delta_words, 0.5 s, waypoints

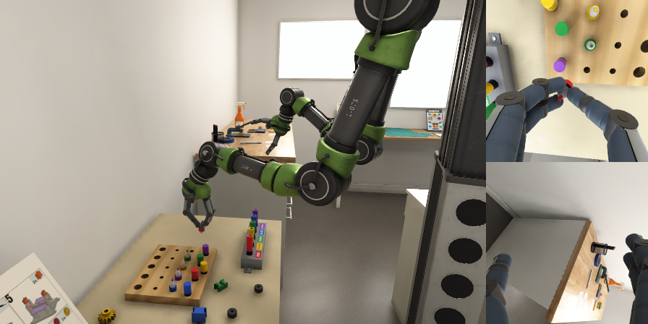R 84 274 1354, -62 54 56, -40 -84 37, 126, tips 0 -75 146, 12 74 147, -12 74 147. L -135 464 905, 7 100 -1, -98 7 18, 2, tips 0 8 145, 12 -10 147, -12 -11 146. Base. Camera 594, 0 28 96, 100 0 0

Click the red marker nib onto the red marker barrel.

R right 0i500500500m500500500 L right 123 up 17 near 21 tipnear 1 ccw 2 tipright 4 close 2t500495498i500503499m500503500 B500500500
